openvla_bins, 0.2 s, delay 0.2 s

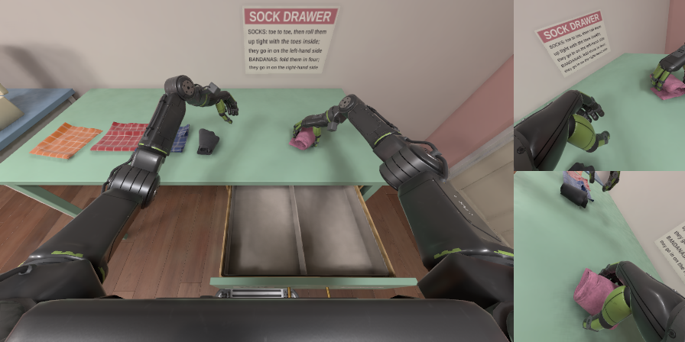R 213 -139 754, -4 59 81, -82 -48 31, 82, tips 15 -2 124, 21 95 126, 4 95 126, -13 95 122, -27 96 107. L -97 -215 675, 37 54 76, -36 83 -42, 29, tips 15 -25 124, 21 -69 125, 4 -69 126, -13 -70 122, -28 -71 109. Base. Head 0 52. Camera 720, 0 -61 -79

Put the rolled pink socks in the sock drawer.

127 127 129 128 128 128 191 128 125 128 128 129 128 128 128 128 128 126 128 128 126 129 128 128 128 128 128 128 78 128 128 128 128 128 128 128 128 128 128 128 128 128 128 128 128 128 128 128 128
